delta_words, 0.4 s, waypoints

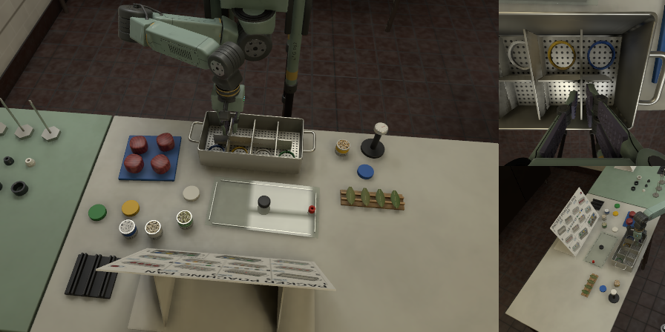R -55 873 750, 0 100 0, -99 0 11, 14. Base. Camera 933, 0 82 57, 100 0 0

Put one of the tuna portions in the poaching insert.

R left 4 up 43 near 1 tipaway 0 B500500500
